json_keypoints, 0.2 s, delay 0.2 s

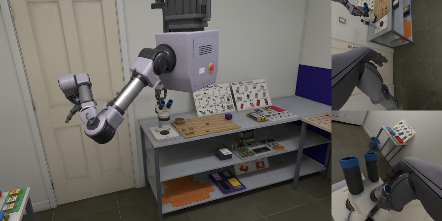R 547 -465 1093, 0 0 -100, 16 99 0, 42, tips 15 18 124, 23 75 125, 5 75 125, -11 40 66, -27 38 59. L 451 359 1212, 34 25 -90, -12 97 23, 96, tips 15 12 123, 26 -106 124, 5 -106 125, -16 -106 122, -40 -102 103. Base. Camera -615 1000 1639, 58 -75 -33, -80 -60 -5
{"right": {"points": [546.4, -464.7, 1213.0, 541.9, -495.5, 1093.0, 551.8, -434.3, 1092.9], "thumb": [15.1, 18.1, 124.4], "index": [23.0, 74.9, 125.0], "middle": [5.0, 75.4, 125.2], "ring": [-11.3, 40.0, 66.1], "little": [-27.1, 37.8, 59.2]}, "left": {"points": [409.4, 328.8, 1320.9, 443.8, 415.2, 1225.5, 457.3, 303.0, 1199.3], "thumb": [15.0, 12.1, 122.7], "index": [25.9, -105.5, 124.4], "middle": [5.0, -106.2, 125.2], "ring": [-16.1, -106.4, 122.0], "little": [-39.8, -102.4, 102.6]}, "base": [0.0, 0.0, 0.000]}

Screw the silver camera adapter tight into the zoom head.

{"right": {"points": [545.6, -465.4, 1211.8, 541.2, -491.5, 1091.8, 550.7, -439.7, 1091.8], "thumb": [15.1, 23.3, 124.4], "index": [23.0, 69.9, 125.0], "middle": [5.0, 70.4, 125.2], "ring": [-11.4, 40.0, 66.2], "little": [-27.1, 37.8, 59.3]}, "left": {"points": [409.4, 328.8, 1321.0, 443.9, 415.1, 1225.5, 457.3, 303.2, 1199.4], "thumb": [14.9, 12.2, 122.7], "index": [25.5, -106.2, 124.2], "middle": [5.0, -106.3, 125.1], "ring": [-16.6, -106.4, 122.1], "little": [-39.7, -102.5, 102.5]}, "base": [0.1, -0.1, 0.000]}
